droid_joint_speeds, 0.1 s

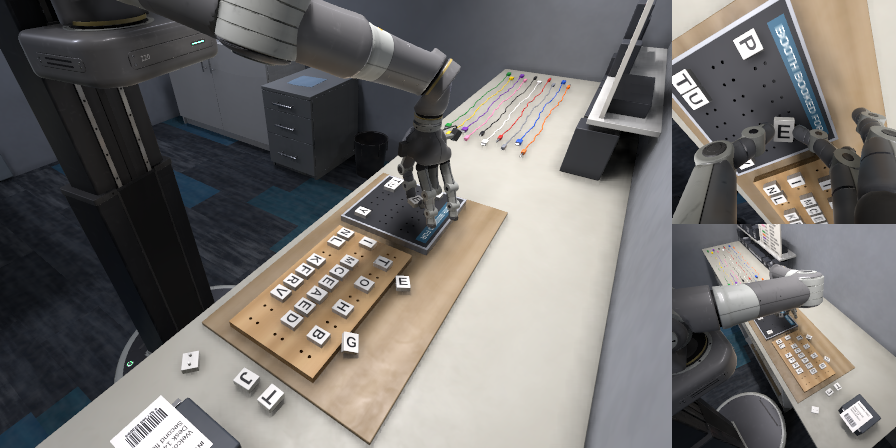R joints 15 98 69 85 107 -81 -47, 585 277 875, 0 0 -100, 80 -61 0, 23, tips 0 -24 176, 30 96 176, 0 22 178, -30 95 176. Torso joints 978. Camera 755 -492 1373, -36 71 -60, 90 44 -2

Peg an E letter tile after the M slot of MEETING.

[-0.34, -0.01, -0.04, -0.15, 0.09, 0.01, 1.69, 0.95, 0.000, 0.000, 0.000, 0.000, 0.000, 0.000, 0.000, 0.000, 0.000, 0.000, 0.000, 0.000, 0.012]
